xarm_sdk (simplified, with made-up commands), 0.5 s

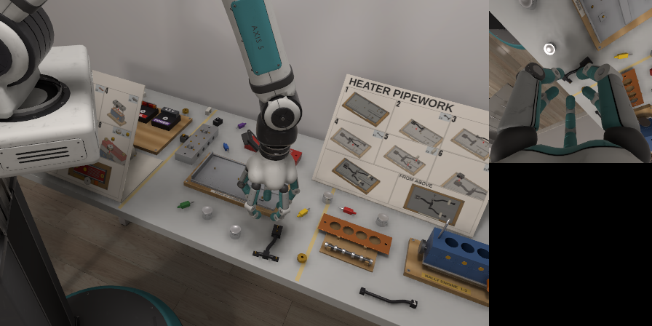R 480 -113 118, 0 0 -100, 74 -67 0, 44, tips 0 -30 147, 28 -9 147, 18 24 147, -18 24 147, -29 -9 146. Base. Camera 208 -659 733, 28 72 -64, 95 -32 6
arm.set_servo_cartesian([480.0, -113.0, 118.0, -179.8, 0.0, 47.7])
arm.set_gripper_position(239)
arm.move_thumb(0.0, -30.4, 146.8)
arm.move_index(28.4, -9.4, 146.7)
arm.move_middle(17.7, 24.4, 146.8)
arm.move_ring(-17.7, 24.4, 146.7)
arm.move_little(-28.6, -9.2, 146.5)
base.move(0.0, 0.0, 0.0)

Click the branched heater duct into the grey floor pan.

arm.set_servo_cartesian([469.8, -157.1, 79.5, -180.0, 0.0, 10.4])
arm.set_gripper_position(241)
arm.move_thumb(0.0, -30.3, 146.8)
arm.move_index(28.0, -9.7, 146.8)
arm.move_middle(17.8, 24.7, 146.9)
arm.move_ring(-17.8, 24.7, 146.9)
arm.move_little(-29.0, -9.7, 146.8)
base.move(-0.1, 0.0, 0.0)
